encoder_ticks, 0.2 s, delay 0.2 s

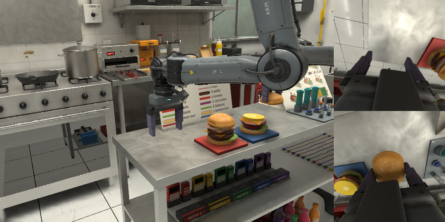R joints -13 -2 9 106 -15 -93 5, 352 -279 914, 0 -1 -100, 0 -100 1, 79. L joints -21 -10 23 114 -18 -91 -6, 284 329 916, 0 0 -100, 1 -100 0, 94. Torso joints 630. Base. Camera -453 735 1246, 83 -46 -30, -50 -87 -3
1900,2020,2155,3254,1876,992,2110,79,1813,1939,2309,3344,1841,1009,1978,94,630,0,0,2048

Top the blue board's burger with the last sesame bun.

1849,2049,2027,3296,1906,998,2210,79,1813,1939,2309,3344,1841,1010,1978,94,630,0,0,2048
